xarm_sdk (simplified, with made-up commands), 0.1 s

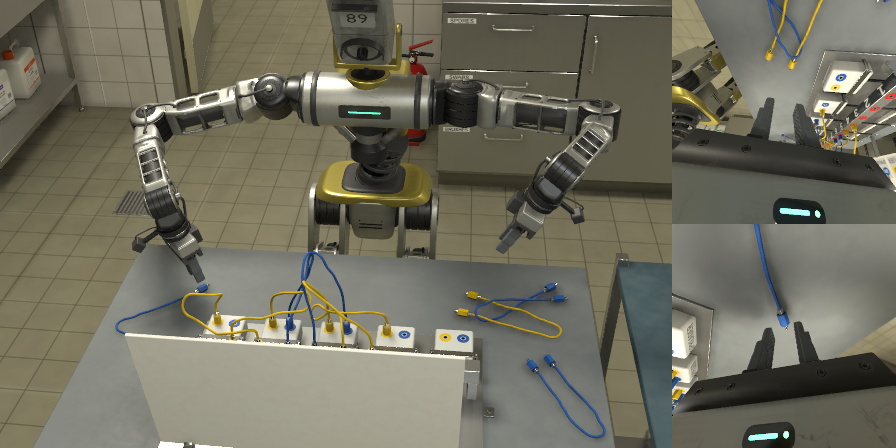R 363 -361 56, -11 20 -97, -75 -66 -6, 28. L 379 319 204, -9 -47 -88, 98 -18 0, 28. Base. Camera 1820 221 1240, -81 -14 -57, -15 99 -4
right.set_servo_cartesian([363.1, -361.0, 56.2, -176.8, 12.8, -48.1])
right.set_gripper_position(219)
left.set_servo_cartesian([378.8, 318.9, 203.8, 179.9, 28.3, 79.3])
left.set_gripper_position(216)
base.move(0.0, 0.0, 0.0)

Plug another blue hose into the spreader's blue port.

right.set_servo_cartesian([369.2, -362.0, 43.7, -179.4, 20.6, -46.4])
left.set_servo_cartesian([378.9, 318.9, 203.9, 179.9, 28.3, 79.3])
base.move(0.1, 0.0, 0.0)
